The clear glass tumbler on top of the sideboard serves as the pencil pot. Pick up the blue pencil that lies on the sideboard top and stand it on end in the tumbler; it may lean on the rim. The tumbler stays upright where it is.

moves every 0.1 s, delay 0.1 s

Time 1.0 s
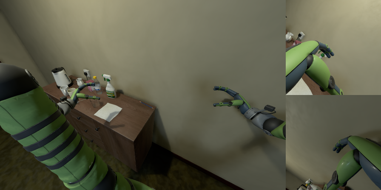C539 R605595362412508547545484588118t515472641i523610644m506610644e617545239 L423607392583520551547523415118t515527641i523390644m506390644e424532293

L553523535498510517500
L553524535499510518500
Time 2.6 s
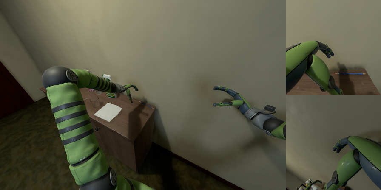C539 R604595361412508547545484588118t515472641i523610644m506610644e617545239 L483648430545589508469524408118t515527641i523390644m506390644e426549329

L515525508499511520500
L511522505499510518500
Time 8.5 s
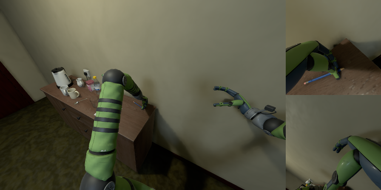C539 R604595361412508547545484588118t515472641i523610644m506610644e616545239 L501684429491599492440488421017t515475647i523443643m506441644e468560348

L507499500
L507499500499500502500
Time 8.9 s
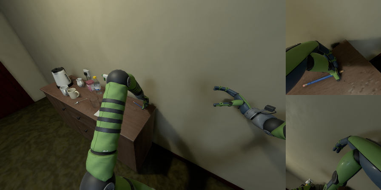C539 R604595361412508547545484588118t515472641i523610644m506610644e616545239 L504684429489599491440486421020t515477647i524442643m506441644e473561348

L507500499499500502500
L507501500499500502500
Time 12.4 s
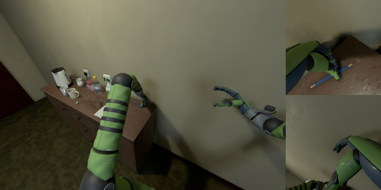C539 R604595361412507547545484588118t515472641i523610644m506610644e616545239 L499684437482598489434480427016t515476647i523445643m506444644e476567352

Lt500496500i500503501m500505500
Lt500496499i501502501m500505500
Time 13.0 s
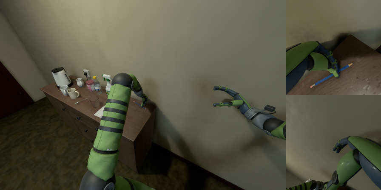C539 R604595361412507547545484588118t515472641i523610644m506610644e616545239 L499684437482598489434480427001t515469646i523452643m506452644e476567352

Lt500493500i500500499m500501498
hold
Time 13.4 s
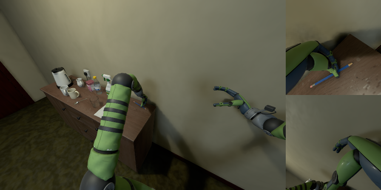C539 R604595361412507547545484588118t515472641i523610644m506610644e616545239 L499684436482598489434479428001t515468646i523452642m506452643e476567352

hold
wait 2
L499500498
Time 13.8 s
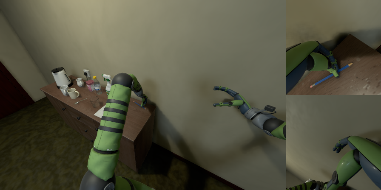C539 R604595361412507547545484588118t515472641i523610644m506610644e616545239 L499684436482598489434479428001t515468646i523452642m506452643e476567352

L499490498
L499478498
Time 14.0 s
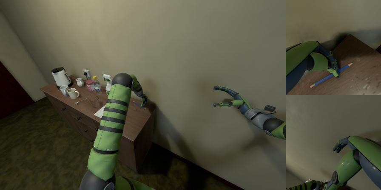C539 R604595361412507547545484588118t515472641i523610644m506610644e616545239 L498684436482598489434479428001t515468646i523452642m506452643e476567352

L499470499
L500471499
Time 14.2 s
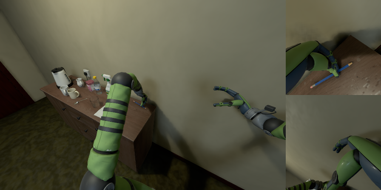C539 R604595361412508547545484588118t515472641i523610644m506610644e616545239 L498680436482598489434479427001t515467646i523452643m506452644e476565350

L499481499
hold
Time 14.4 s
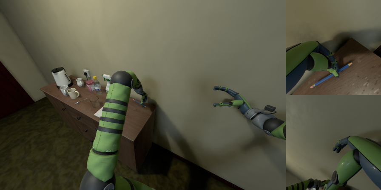C539 R604595361412507547545484588118t515472641i523610644m506610644e616545239 L498676436482598489434479428001t515467646i523452643m506452644e476563349

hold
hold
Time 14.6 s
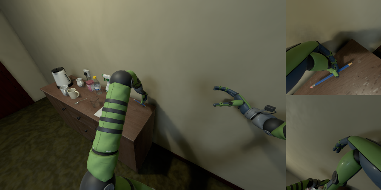C539 R604595361412508547545484588118t515472641i523610644m506610644e616545239 L498675436481598489434479428001t515467646i523452643m506452644e476562348

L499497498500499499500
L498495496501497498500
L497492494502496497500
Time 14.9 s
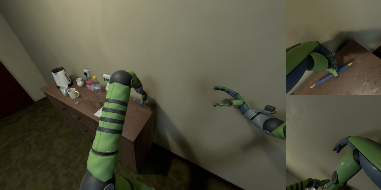C539 R604595361412508547545484588118t515472641i523610644m506610644e616545239 L498674436482598488435479427001t515467646i523452643m506452644e476562348

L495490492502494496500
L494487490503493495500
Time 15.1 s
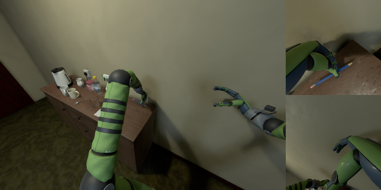C539 R604595361412507547545484588118t515472641i523610644m506610644e616545239 L498673435484598489436481425001t515467646i523452643m506452644e475560347

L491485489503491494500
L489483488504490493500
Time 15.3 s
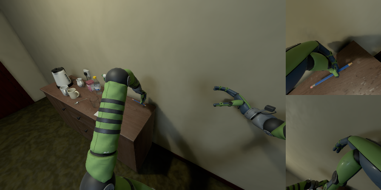C539 R604595361412507547545484588118t515472641i523610644m506610644e616545239 L497671433488599490439484422001t515467646i523452643m506452644e473558345

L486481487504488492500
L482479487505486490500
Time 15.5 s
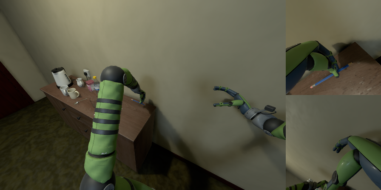C539 R604595361412507547545484588118t515472641i523610644m506610644e616545239 L495668432492599492444489418001t515467646i523452643m506452644e469554342

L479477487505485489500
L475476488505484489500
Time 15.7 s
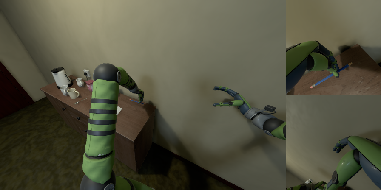C539 R604595361412507547545484588118t515472641i523610644m506610644e616545239 L493665430499600494450495413001t515467646i523452643m506452644e464551339

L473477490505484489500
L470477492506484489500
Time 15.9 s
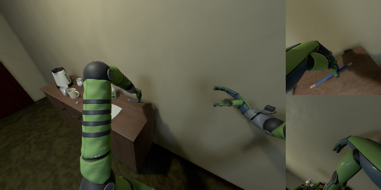C539 R604595361412507547545484588118t515472641i523610644m506610644e616545239 L489661428506600497459500409001t515467646i523452643m506452644e458547335

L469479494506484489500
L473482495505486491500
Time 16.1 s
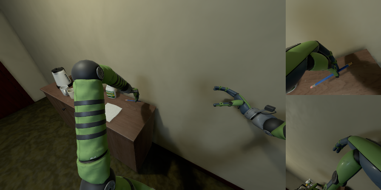C539 R604595361412507547545484588118t515472641i523610644m506610644e616545239 L484657427513599502468506406001t515467646i523452643m506452644e450545332

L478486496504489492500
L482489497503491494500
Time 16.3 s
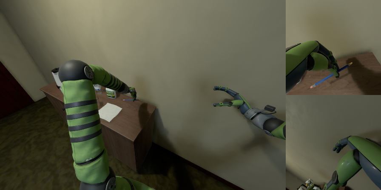C539 R604595361412508547545484588118t515472641i523610644m506610644e617545239 L480654427518598506476510403001t515467646i523452643m506452644e442543328

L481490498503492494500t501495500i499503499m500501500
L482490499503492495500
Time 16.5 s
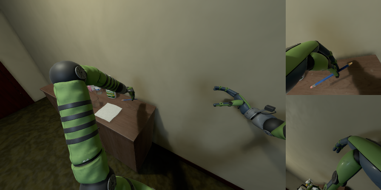C539 R604595361412508547545484588118t515472641i523610644m506610644e617545239 L477653427521597509482513402001t515467646i523452643m506452644e436543326

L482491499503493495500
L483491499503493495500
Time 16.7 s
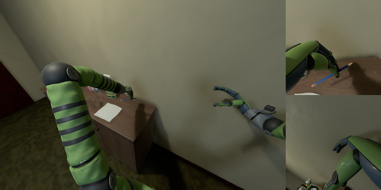C539 R604595361412508547545484588118t515472641i523610644m506610644e617545239 L474651427523597511487515402000t515467646i523452643m506451644e431544325

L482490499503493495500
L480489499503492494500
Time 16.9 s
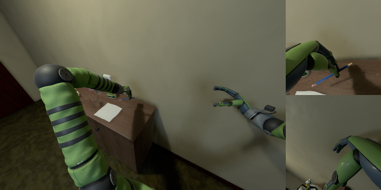C539 R604595361412508547545484588118t515472641i523610644m506610644e617545239 L471650427526596514491517402000t515467646i523452643m506451644e426545323

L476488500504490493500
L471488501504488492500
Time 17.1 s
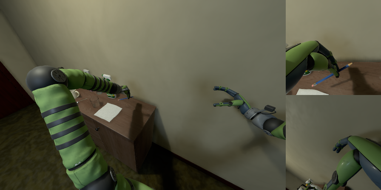C539 R604595361412508547545484588118t515472641i523610644m506610644e617545239 L468648427528594517497519402000t515467646i523452643m506451644e422545321

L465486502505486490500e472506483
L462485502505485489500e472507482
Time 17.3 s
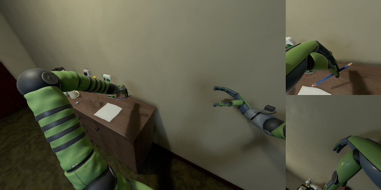C539 R604595361412508547545484588118t515472641i523610644m506610644e617545239 L463646428531593521505521402000t515467646i523452643m506451644e416547319

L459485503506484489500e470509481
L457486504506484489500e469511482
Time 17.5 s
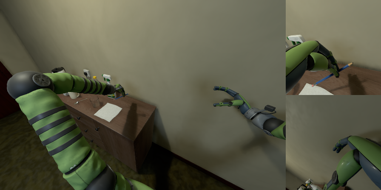C539 R604595361412508547545484588118t515472641i523610644m506610644e617545239 L457643429535590527515523404000t515467646i523452643m506451644e412547315

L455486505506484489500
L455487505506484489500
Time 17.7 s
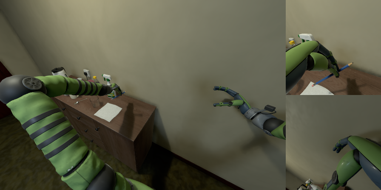C539 R604594361412508547545484588118t515472641i523610644m506610644e617545239 L450640431538586534526525407000t515467646i523452643m506451644e407549312

L456488506506484489500
L457489506507484489500
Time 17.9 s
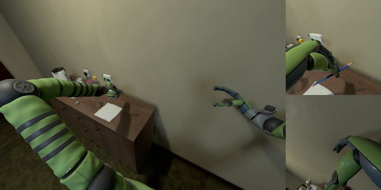C539 R605595361412508547545484588118t515472641i523610644m506610644e617545239 L442638432540582540536526411000t515467646i523452643m506451644e402551309

L457490507507483489500
L456490507506483488500
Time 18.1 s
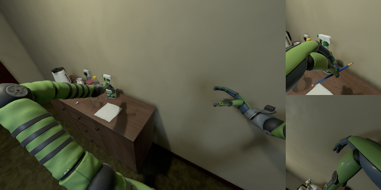C539 R605595361412508547545484588118t515472641i523610644m506610644e617545239 L435636434541578547547527416000t515467646i523452643m506451644e398553307

L457491507506483489500
L458492507506484489500e478519492
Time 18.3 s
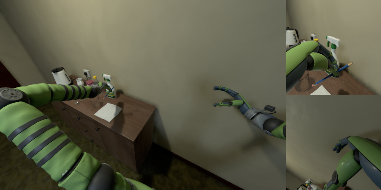C539 R605595362412508547545484588118t515472641i523610644m506610644e617545239 L427634436541573554557526422000t515467646i523452643m506451644e394556305

L460494507506484489500
L460494507506484489500
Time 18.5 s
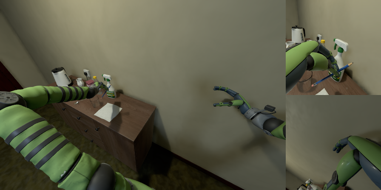C539 R605595362412508547545484588118t515472641i523610644m506610644e617545239 L420633438540569560565524428000t515467646i523452643m506451644e391559304

L461495507506483489500
L463496507506483489500
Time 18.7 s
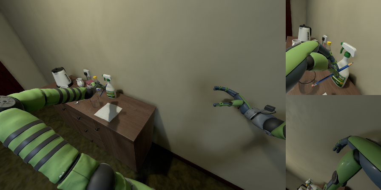C539 R605595362412508547545484588118t515472641i523610644m506610644e617545239 L413632440539564566574522436000t515467646i523452643m506451644e387562303

L464497507507483489500
L466497507507484489500e484522501
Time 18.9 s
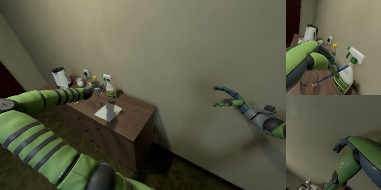C539 R605595362412508547545484588118t515472641i523610644m506610644e617545239 L406631442536559572581518444000t515467646i523452643m506451644e385565303

L469498506506484489500e486522502
L472499506506484489500
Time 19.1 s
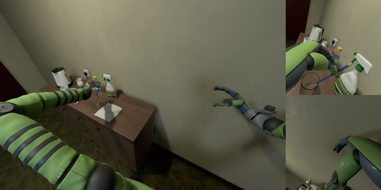C539 R605595362412508547545484588118t515472641i523610644m506610644e617545239 L400631443533554578587515453000t515467646i523452643m506451644e382568303

L476500505505485490500
L480501504505486491500
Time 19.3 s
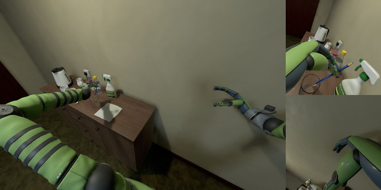C539 R605595362412508547545484588118t515472641i523610644m506610644e617545239 L395631445529549582592510462000t515467646i522452643m506451644e380572303

L483500503504488493500
L486501502504490493500
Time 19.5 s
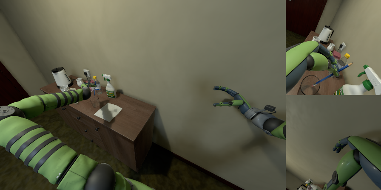C539 R605594362412508547545484588118t515472641i523610644m506610644e617545239 L392631446524546585595506470000t515467646i522452643m506451644e379574304

L490500502503491495500
L493501502503493496500
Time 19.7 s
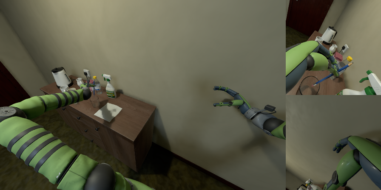C539 R605594362412508547545484588118t515472641i523610644m506610644e617545239 L389631447521543588597503475000t515467646i522452643m506451644e378576305

L496500503502495497500
L497501504
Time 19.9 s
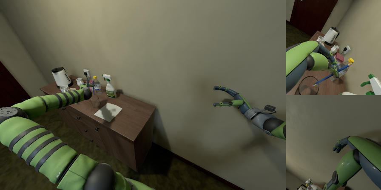C539 R605594362412508547545484588118t515472641i523610644m506610644e617545239 L388631447518541589598501479000t515467646i522452643m506451644e378578306

hold
hold
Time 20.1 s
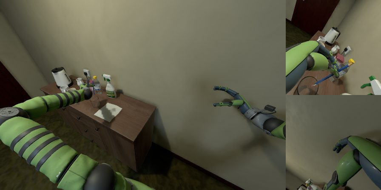C539 R605594362412508547545484588118t515472641i523610644m506610644e617545239 L387632448518541590598500481000t515467646i522452643m506451644e377579307

hold
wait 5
L499505498
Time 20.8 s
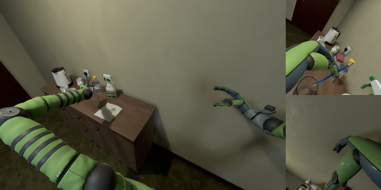C539 R605594362412508547545484588118t515472641i523610644m506610644e617545239 L387632449518541590598500481000t515467646i522452643m506451644e377579307

L498512498
L497520497e491519502
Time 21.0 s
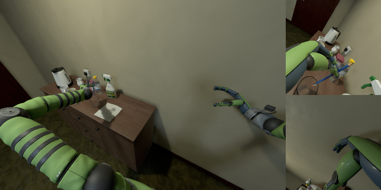C539 R605594362412508547545484588118t515472641i523610644m506610644e617545239 L387633449518541590598500481000t515467646i522452643m506451644e377579307

L496525496
L496531495
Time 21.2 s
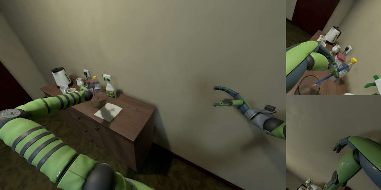C539 R605594362412508547545484588118t515472641i523610644m506610644e617545239 L386636448518541590598500481000t515467646i522452643m506451644e376582308

L496534493
L498534493
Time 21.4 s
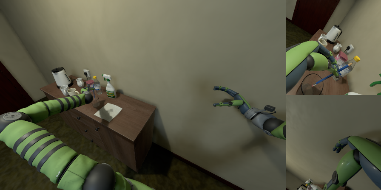C539 R605595362412508547545484588118t515472641i523610644m506610644e617545239 L385642448518541590598500481000t515467646i522452643m506451644e374586308

L499531493
L499526495t500495499i500501499m500502499e492524501
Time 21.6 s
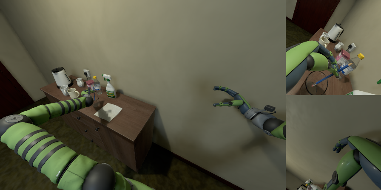C539 R605595361412508547545484588118t515472641i523610644m506610644e617545239 L385648446518541590598500481000t515467646i522452643m506451644e373590308

L500522495
L500516496
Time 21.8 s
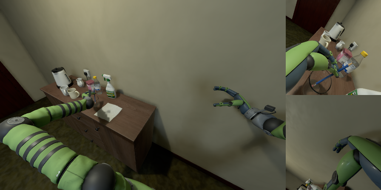C539 R605595362412508547545484588118t515472641i523610644m506610644e617545239 L385653446518541590598500481000t515467646i523452643m506451644e371594308

L500510497i500503499m500503499
hold
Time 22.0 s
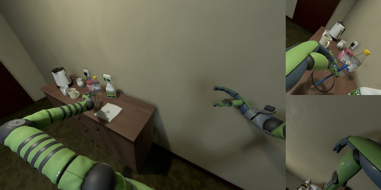C539 R605595361412508547545484588118t515472641i523610644m506610644e617545239 L385656445518541590598500481000t515466646i523451643m506451644e370598308

L500501499
Lt500495500m499505499
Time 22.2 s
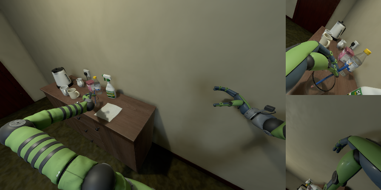C539 R605595361412508547545484588118t515472641i523610644m506610644e617545239 L385657445518541590598500481000t515466646i523452643m506451644e370599308

hold
hold
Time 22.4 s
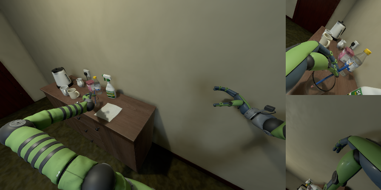C539 R605595362412508547545484588118t515472641i523610644m506610644e617545239 L385657445518541590598500481000t515466646i523452643m506452645e370599309

L500499498t500497500i500501500m500502499
L500499497t500500499i500499500m501500499
